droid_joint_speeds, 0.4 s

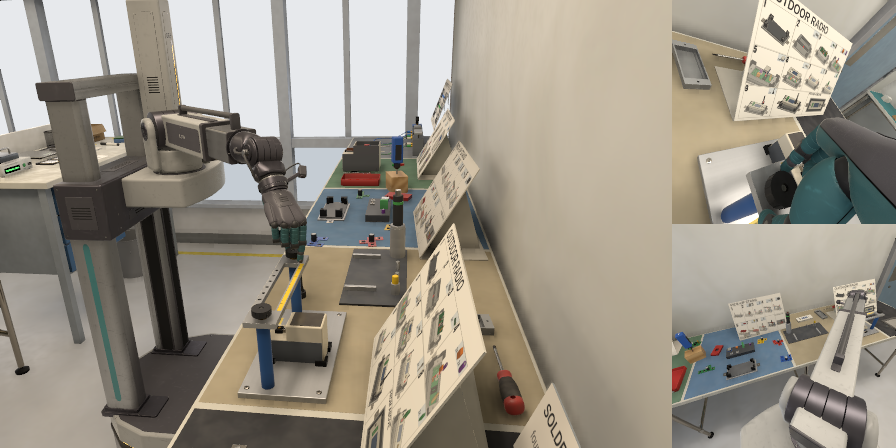R joints 46 91 106 -6 -55 9, 531 -502 168, -1 1 -100, 60 -80 -1, 22, tips 15 18 122, 15 77 123, 7 34 80, -8 30 75, -18 31 67. Torso joints 678. Base. Camera 771 -1476 587, -14 93 -34, 99 14 -3

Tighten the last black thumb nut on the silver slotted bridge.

[0.30, 0.00, 0.121, 1.35, -0.66, -2.59, 0.76, 0.000, 0.002, 0.000, 0.000, -0.005, 0.000, 0.001, 0.003, 0.011, -0.002, 0.003, 0.007, -0.001, 0.003, 0.004, 0.000, 0.000, 0.000, 0.000]
